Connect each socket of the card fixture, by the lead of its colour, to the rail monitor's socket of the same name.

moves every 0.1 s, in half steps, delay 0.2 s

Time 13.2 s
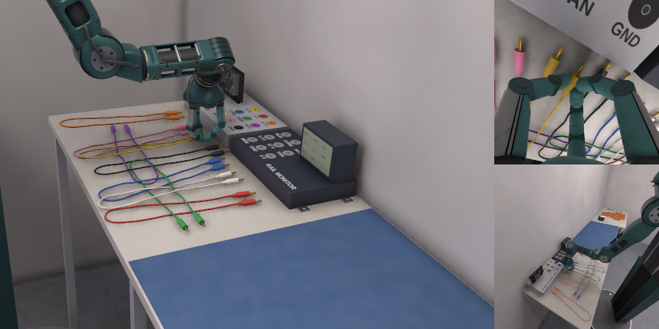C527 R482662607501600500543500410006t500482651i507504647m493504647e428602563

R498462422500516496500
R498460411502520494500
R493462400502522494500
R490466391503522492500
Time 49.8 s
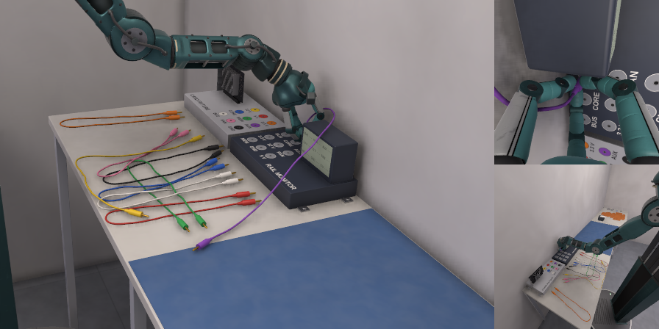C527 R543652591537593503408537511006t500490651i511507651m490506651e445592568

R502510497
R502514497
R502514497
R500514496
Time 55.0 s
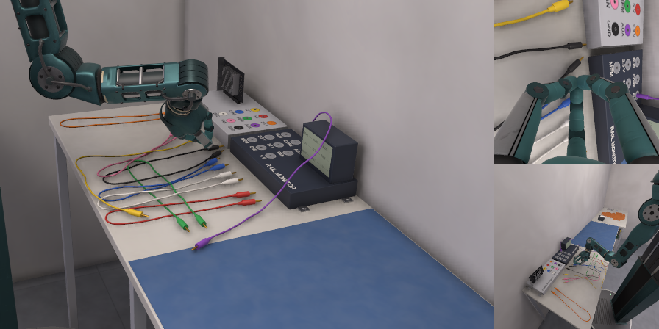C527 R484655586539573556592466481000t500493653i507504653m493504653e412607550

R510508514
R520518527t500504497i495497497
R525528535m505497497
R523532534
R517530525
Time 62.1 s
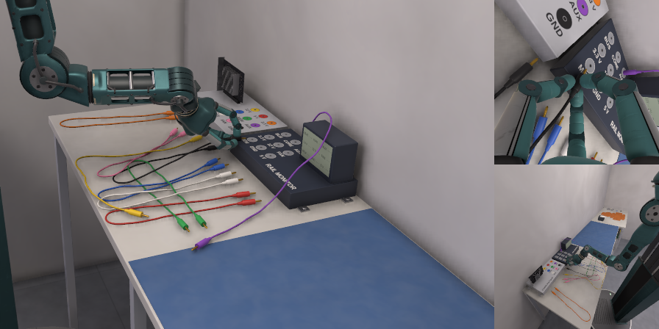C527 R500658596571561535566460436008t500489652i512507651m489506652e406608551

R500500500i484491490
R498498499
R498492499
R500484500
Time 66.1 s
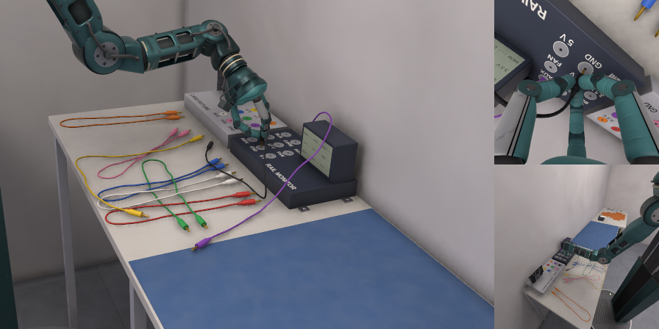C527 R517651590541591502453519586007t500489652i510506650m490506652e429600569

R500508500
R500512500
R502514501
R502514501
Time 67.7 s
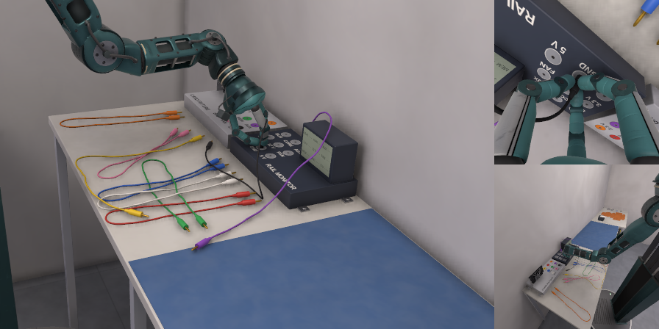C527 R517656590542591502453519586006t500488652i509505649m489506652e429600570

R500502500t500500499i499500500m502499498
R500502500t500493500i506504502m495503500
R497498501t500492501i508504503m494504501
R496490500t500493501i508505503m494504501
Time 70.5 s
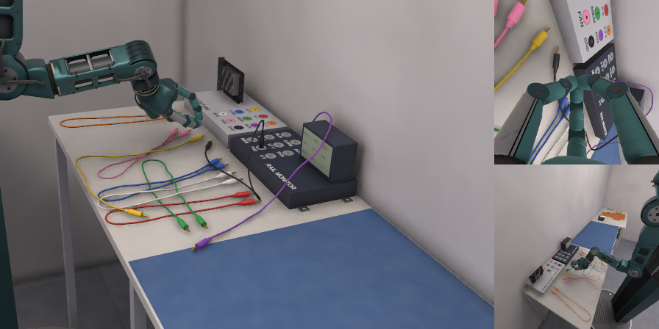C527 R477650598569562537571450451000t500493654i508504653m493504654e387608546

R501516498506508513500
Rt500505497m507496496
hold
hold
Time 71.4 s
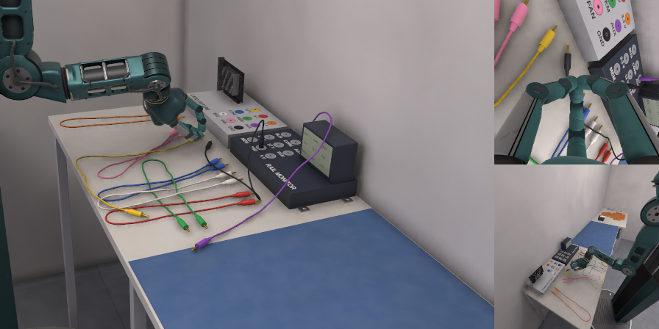C527 R479656598560569541577463448000t500493653i507504653m493504653e395608549

R521506501500434500500t500494499i503502499m495503499
R519506508500432500500t500490499i507504500m491505499
R516508515497436501500t500491500
R513516528497456501500i505503501
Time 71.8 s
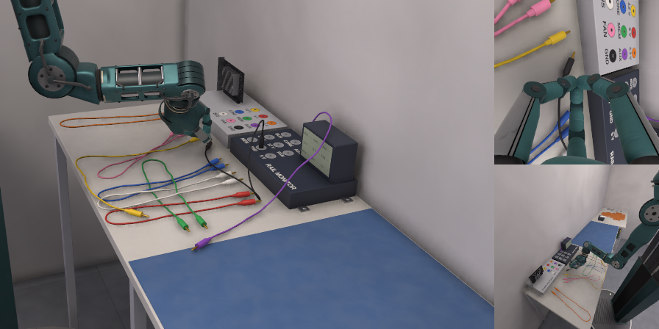C527 R483658598537569562592464486001t500491652i508505652m492505653e413607552

R509524534500476500500
R503526525
R500524514m501500500
R500520504t500501500
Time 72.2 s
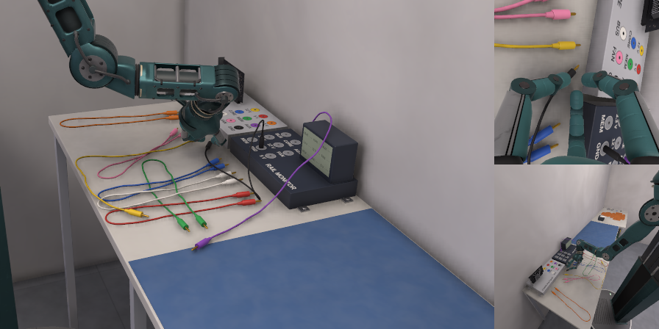C527 R486661604513569571591464518018t500482652i514508653m484509652e430602555

R500514500
R501510498
R502506501t500502500i497498499m502499500
R502506501t500504500i495497499m504498500
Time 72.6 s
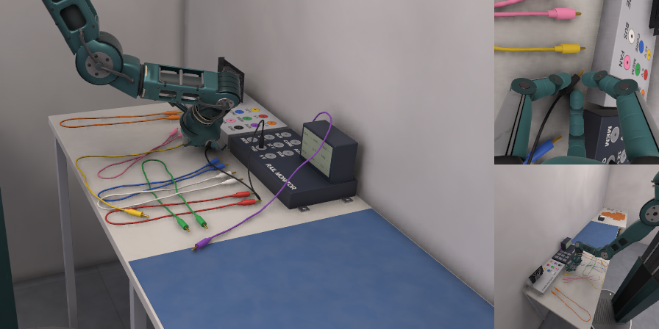C527 R486665605513569571591464519018t500483652i515509653m485509652e432601556

R500508500i495497500
R500508500t500499501i498499500m501500500
R500508500t500501499i498499498m504498498
R500508500497500501500i498499497
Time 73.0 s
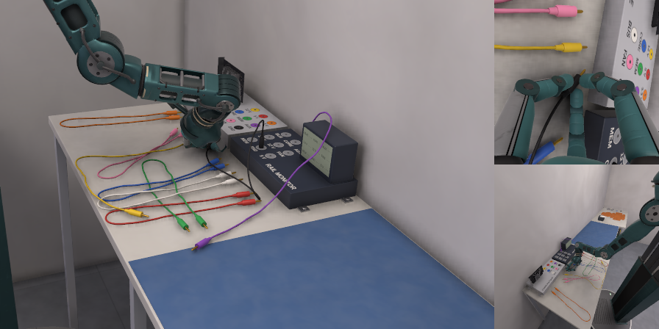C527 R486666606513569571591464519010t500487652i511506652m487507653e433601556

R500506500t500503499i497498498m505497497
R500500500t500502500m505497498
R500490500
R498478499
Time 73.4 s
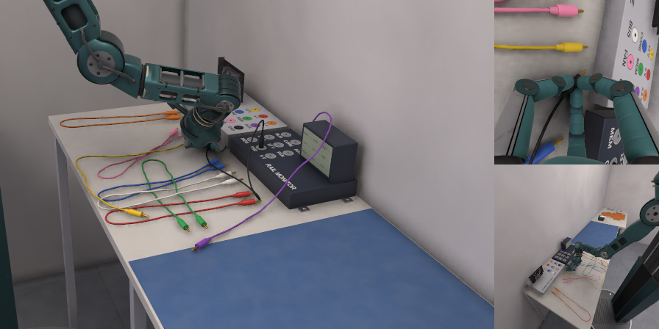C527 R486667606513569571591464519008t500487651i508505650m488507652e433601556

R497468498i501500501m503498499
R492464497500508500500
R489464495500516500500
R490468493500524500500t500503499
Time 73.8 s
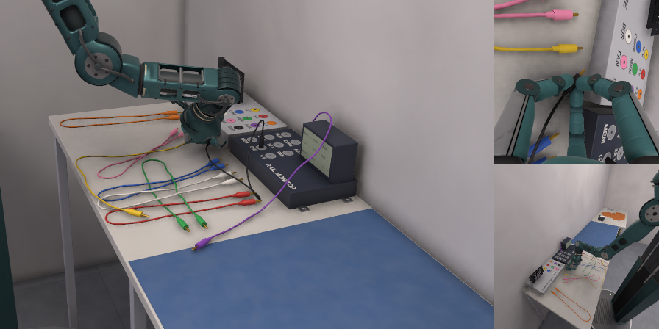C527 R486662605513570570591464518007t500486652i507504650m488507652e429602556

R496474495503532499500
R504482493503538499500
R510486492500542500500
R515490491500546500500
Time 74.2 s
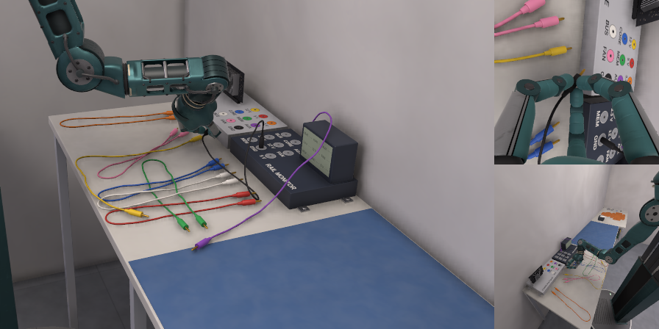C527 R485655604528570566593464499007t500486652i508504651m488507652e419606554

R519494493501548498500
R518498495501546498500
R518498495500544500500
R519500493500540500500
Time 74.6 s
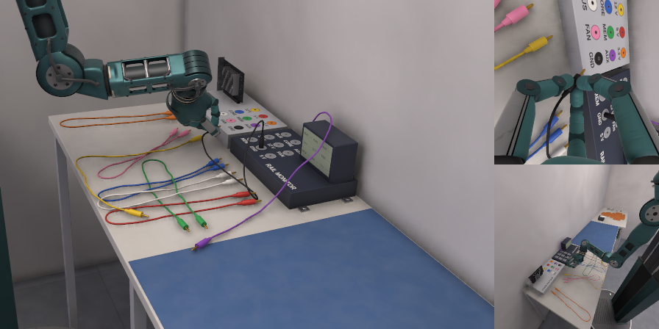C527 R489653602548570553587463468007t500487652i508504651m488507652e411607552

R520500494501536498500
R522500493501530498500
R524498492500524500500
R527504491500516500500
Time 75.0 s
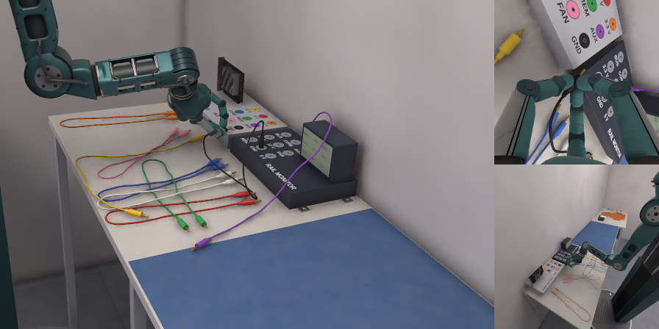C527 R493653600560570539576463447007t500487652i508504651m488507652e407608552

R527510491
R517512492
R507514497
R500512500502500497500
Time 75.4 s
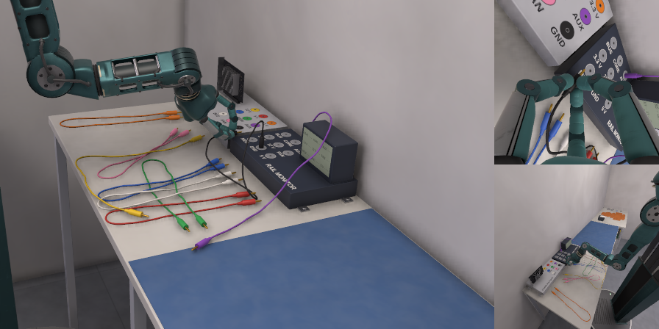C527 R498654598565569531569463438007t500487652i508504651m488507652e409608553

R500508500503500495500i499500500m502498499
R498506499504500493500t500501500m501499500
R498506499503500492500t500499500i501500500m499500500
R497508498503500492500t500498500i502501500m499501500
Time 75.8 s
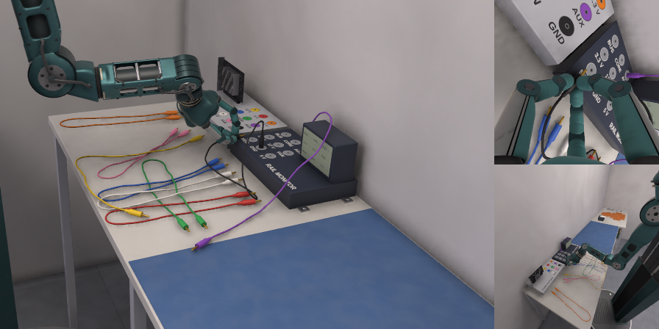C527 R499657598566568532568463437007t500487652i508504651m488507652e409608552

R498510499503500492500t500498500i503502500m498501500
R498510499503500495500t500497500m498501500
R497508501m498501500
Rt500499500m498501500
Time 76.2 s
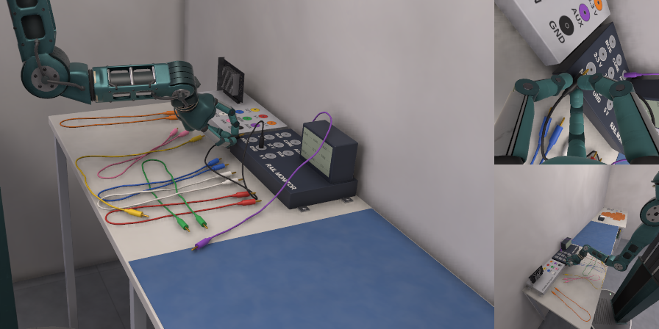C527 R499658598571562534566460436012t500484653i510506651m486508653e406608552

Ri500500499
hold
Ri499499499
Ri498499499
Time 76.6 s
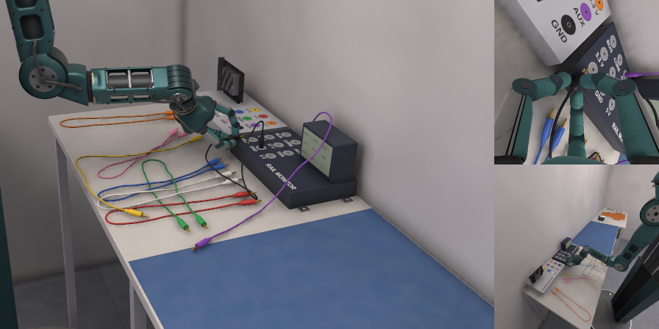C527 R499658598571562534566460436016t500483652i512507651m485509652e405608552

Rm501500500
Rt500503500i502501501m502499500
Rt500505500i503502502m504497500
Rt500505500m504497500
Rt500505500m505497500
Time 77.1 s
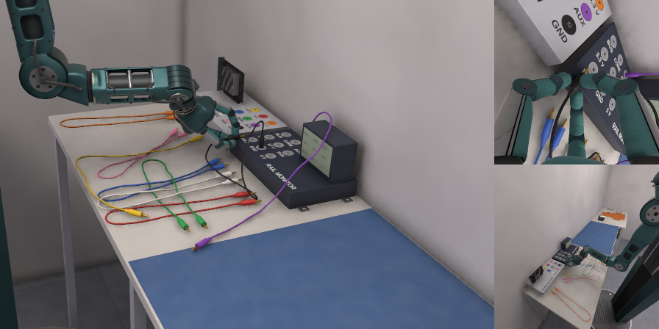C527 R499658598571562534566460436016t500483652i513507651m485509653e405608552

Rt500503499i497498499m504498498
Rt500508495i489494494m511494493
Rt500513492i483490490m518490488
Rt500512493i486492491m516491489
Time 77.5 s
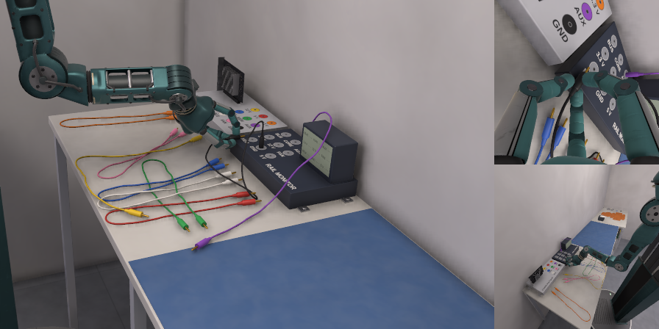C527 R498658598571562534566460436012t500488653i515509653m488507653e405608551

R500502500500500500500t500513493i485492491m517490489
hold
R498502499m517490489
R498500499
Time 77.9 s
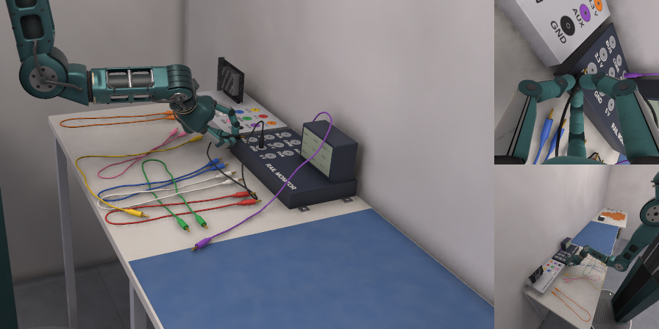C527 R499658598571561535566460436008t500489652i511507650m489506651e405608552

R500498500
R500492500t500511494i489494494m514491491
R500484500t500509495i492495496m512492493
R500468500m512492493
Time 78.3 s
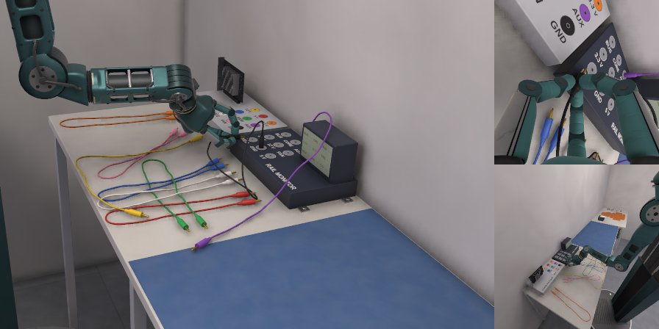C527 R499658598571561534566460436007t500489652i511506650m489506651e405608551

R500456500498498496500m512492493
R499454502486486484500i493496496m512492493
R496460502474474471500m512491493
R495464504462462459500m512491493
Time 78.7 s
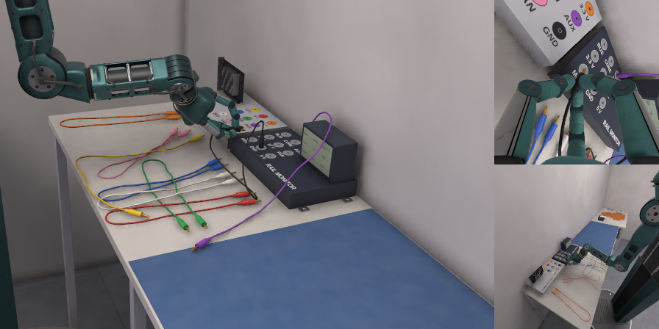C527 R499652598571561534566459436008t500488652i511506650m489506652e405608551

R494466506452454452500m512491493
R496468507447450454500t500510495i492495496m512490492
R499470509443450456500t500512494i490494495m514489490
R501476513441448459500t499513493i488493494m516488489
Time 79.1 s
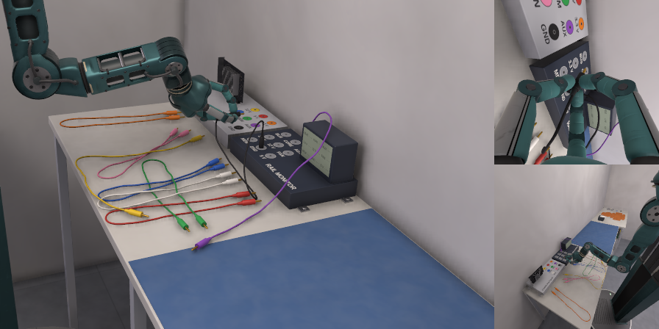C527 R498643598577550539562428469008t500489652i511506650m489506652e401608551

R504480517439448462500t499514492i488493493m517487488
R506482520437448469500t499514492m516487488
R506486523435448472500t499514492m516487488
R509492527433448475500t499514492m516487488
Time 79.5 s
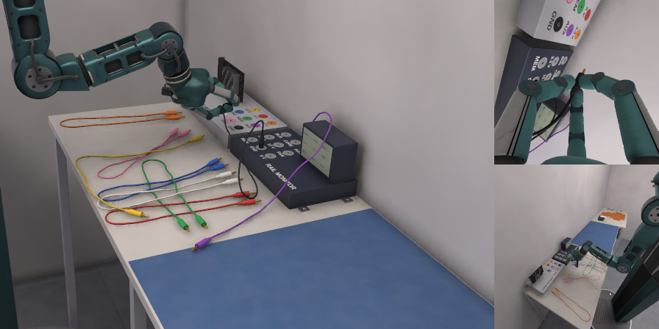C527 R498637602574546549534412533007t500489652i511506651m489506652e403608553

R510494528430448479500t499514492m516487488
R510498528427450484500t499514492m516487488
R511500531427452488500t499514492m516487488
R513504532425456494500t499514492m516487488
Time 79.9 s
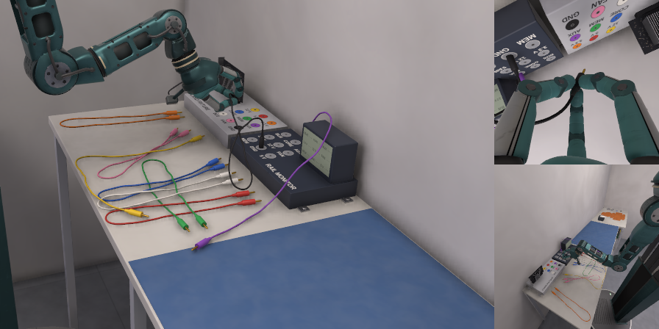C527 R499636607563560549497438579007t500489651i511506651m489506651e411607559

R513508532422458499500t499514492m515486489
R513514532422464507500t499514492m515486488
R511518531429470511500t500514493i485491490m517490489
R508528524444478513500
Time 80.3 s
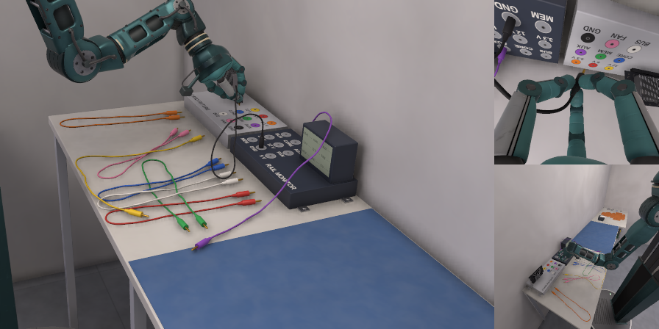C527 R501637613553579532470483594007t500489651i511506651m490506651e418604568

R505538518461486513500t500509495i490494494m512493493
R503540509480494506500
R502536501t500510495m513492493
R500522500m513493493
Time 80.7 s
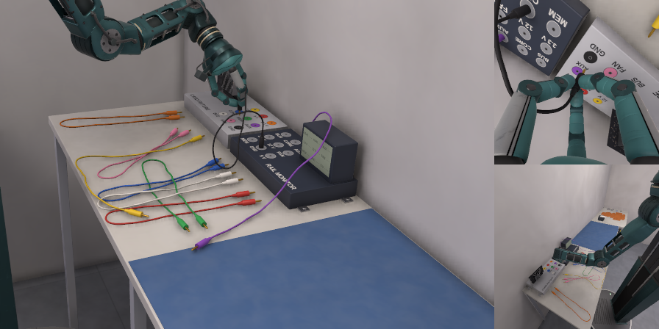C527 R503644618542591503453519586007t500489652i510506651m489506651e427597582

hold
R500500500502500501500
hold
hold
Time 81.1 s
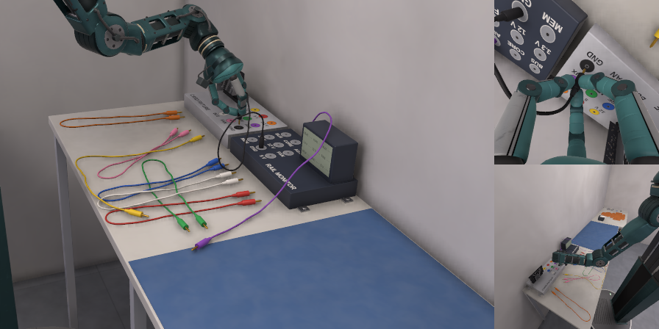C527 R503648618541591500453521586007t500488652i510506651m489506652e427596584

R498502499503500499500
R498504499505498496500
R498506499i489494494m514492492
R498506499
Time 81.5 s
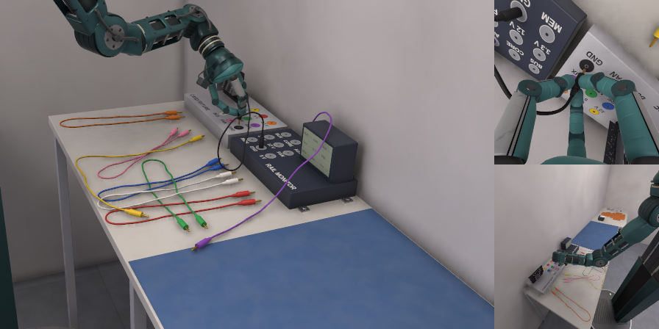C527 R503649618541591502453520586007t500488652i510506651m489506652e427596582

R500508500
R500510500
R500508500
R500508500
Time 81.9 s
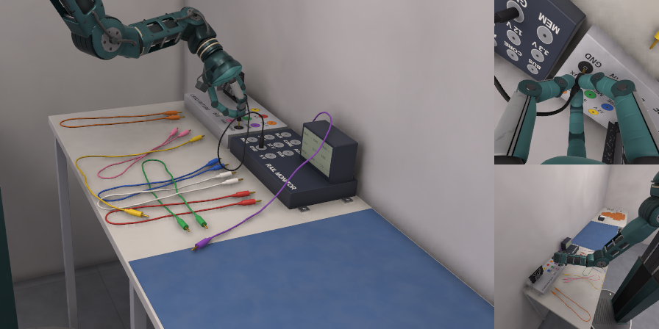C527 R503650618542591503452520586007t500488652i510506651m489506652e426597582

R500510500
R500512500
R500514500t500512493i487493492m516491490
R500516500t500514493i485492491m518490489
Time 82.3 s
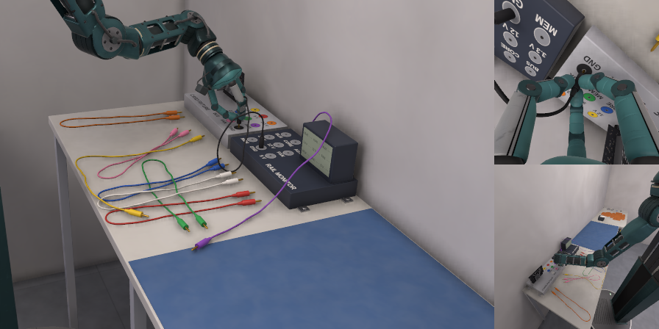C527 R503652618543590503452520586007t500488652i510506651m489506652e426597582

R500520500t500515492i484491490m520489488
R501518498m519489487
R501520498
R501524498
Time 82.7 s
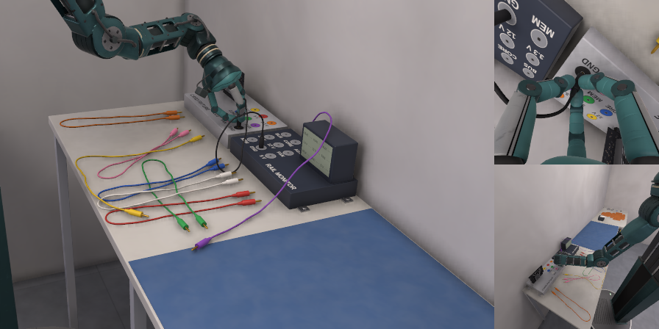C527 R503653618543590503452520586007t500489652i510506650m489506652e427596582

R501526498
R501528498
R501528498
hold
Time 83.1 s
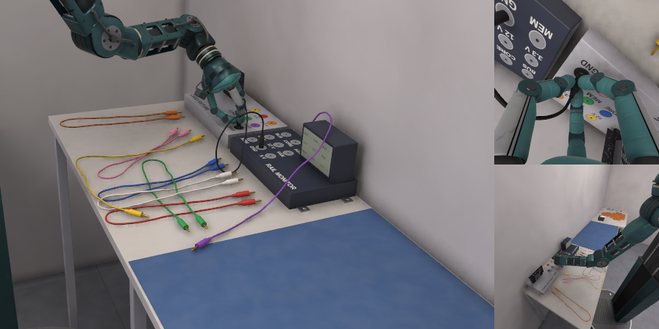C527 R503654618543590504452520586006t500489652i509505649m489506651e427596583

R503520499
hold
Rt500512494i489493493m515491491
R500510500t500504498i496498498m505497497
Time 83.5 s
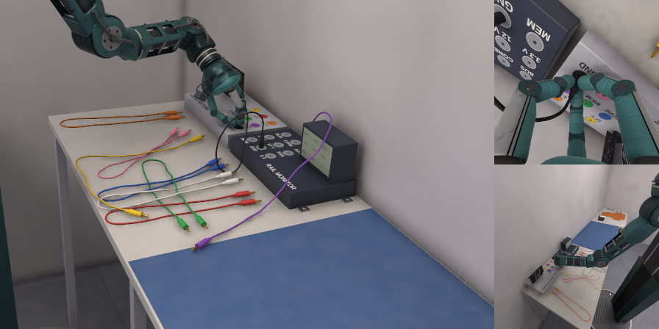C527 R503655618543590503452520586006t500488652i509505649m489506651e427596583

R500502500500500500500t500499500i501500500m499500500
R500500500t500499500i501501500
R498500499t500498500i502501500m499501500
R496496500t500498500i502501501m498501500
